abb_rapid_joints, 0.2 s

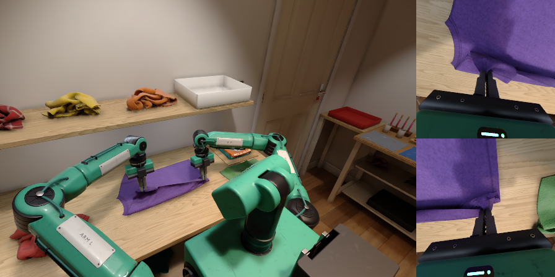R joints 100 39 -90 102 -70 100 -114, 531 -165 52, -23 0 -97, -3 -100 1, 3. L joints 114 30 -106 92 119 -91 56, 574 131 84, -17 0 -98, -4 -100 1, 3. Torso joints 390. Base. Camera -130 313 757, 69 -51 -51, -56 -83 7
T_ROB_R: MoveAbsJ [100.0,38.7,-90.2,101.6,-69.5,100.1,-113.8], vmax, fine, tool0;
T_ROB_R: g_MoveTo 3.0;
T_ROB_L: MoveAbsJ [114.2,30.5,-106.0,92.4,118.9,-91.2,55.9], vmax, fine, tool0;
T_ROB_L: g_MoveTo 3.4;
Set_torso [389.7];
Set_base [0.0,0.0,0.0];

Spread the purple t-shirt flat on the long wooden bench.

T_ROB_R: MoveAbsJ [98.6,37.0,-90.6,96.9,-67.5,102.0,-116.3], vmax, fine, tool0;
T_ROB_R: g_MoveTo 0.6;
T_ROB_L: MoveAbsJ [110.4,27.3,-106.5,84.5,120.6,-94.3,51.5], vmax, fine, tool0;
T_ROB_L: g_MoveTo 0.0;
